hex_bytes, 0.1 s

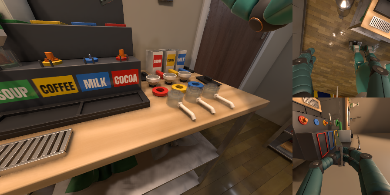R -12 -163 464, -91 27 -32, -26 -96 -10, 0, tips 0 -9 145, 12 7 145, -12 7 145. L -372 -104 -165, 0 100 0, 79 0 61, 126, tips 0 75 145, 12 -74 147, -12 -74 147. Base. Head -38 31. Camera 178, 0 52 85, 100 0 0

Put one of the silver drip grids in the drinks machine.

8027CA86F79580B7F9FFF800800800800800800800800800800800800800800800000800800800800800800800800800800800800800800
